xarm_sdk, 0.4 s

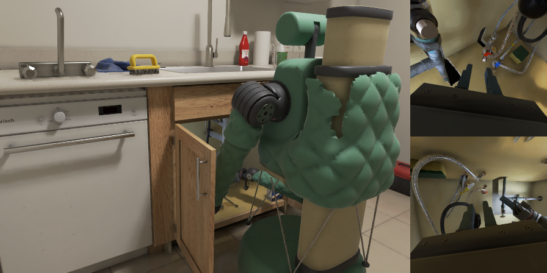R 723 -130 119, 92 24 -32, -32 93 -20, 20. L 892 41 115, 46 -67 -58, -78 -62 9, 30. Base. Camera -733 950 906, 82 -51 -28, -53 -85 1
right.set_servo_cartesian([723.1, -129.6, 119.2, -148.4, 67.9, -131.5])
right.set_gripper_position(155)
left.set_servo_cartesian([891.5, 41.2, 114.9, 171.0, -53.9, -44.3])
left.set_gripper_position(230)
base.move(0.0, 0.0, 0.0)

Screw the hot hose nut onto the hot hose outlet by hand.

right.set_servo_cartesian([723.1, -129.6, 119.0, -148.4, 67.9, -131.5])
left.set_servo_cartesian([899.8, -21.0, 70.5, 193.1, -55.6, -56.6])
left.set_gripper_position(200)
base.move(0.1, 0.0, 0.0)
